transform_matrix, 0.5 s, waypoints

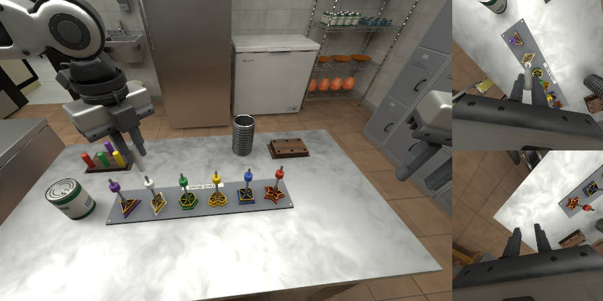R 317 -286 231, 0 0 -100, 39 92 0, 28. L 373 199 204, 0 0 -100, 80 -59 0, 16. Base. Head 3 43. Camera 123 4 452, 73 4 -68, 5 -100 0
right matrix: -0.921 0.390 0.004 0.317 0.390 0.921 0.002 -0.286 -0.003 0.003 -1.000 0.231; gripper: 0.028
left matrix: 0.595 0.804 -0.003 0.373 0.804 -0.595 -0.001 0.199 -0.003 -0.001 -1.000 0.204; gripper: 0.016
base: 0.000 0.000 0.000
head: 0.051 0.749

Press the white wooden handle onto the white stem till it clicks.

left matrix: 0.595 0.803 -0.003 0.374 0.803 -0.595 -0.001 0.200 -0.002 -0.002 -1.000 0.167; gripper: 0.000
